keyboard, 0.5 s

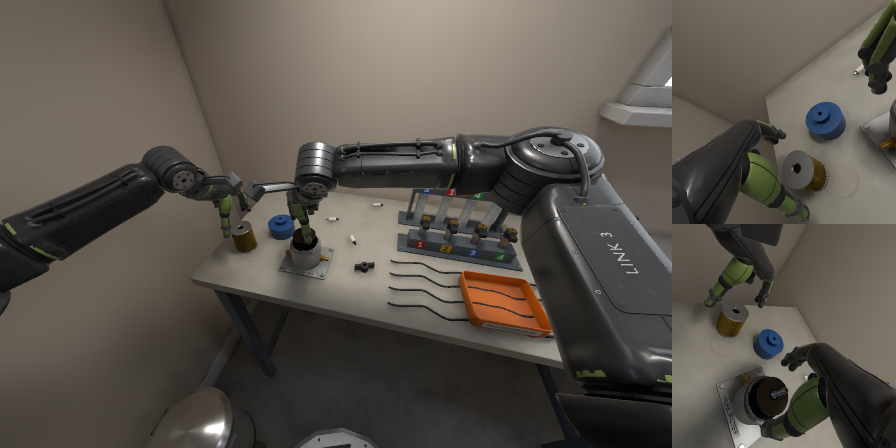R -83 358 416, 1 100 0, -40 1 92, 82, tips 15 -2 125, 23 95 126, 6 95 125, -10 40 66, -21 39 60. L -267 381 469, -1 100 -1, -13 -1 -99, 95, tips 15 9 124, 24 -102 126, 6 -102 125, -10 -40 66, -21 -39 59. Base. Head -6 40. Camera 1336, 0 65 76, 100 0 0

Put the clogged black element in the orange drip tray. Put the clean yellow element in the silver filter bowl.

R> d1 f5 x4 thumb 0 5 0 index 0 -5 0 middle 0 -6 0 L> d1 f5 x4 thumb 0 -7 0 index 0 5 0 middle 0 7 0
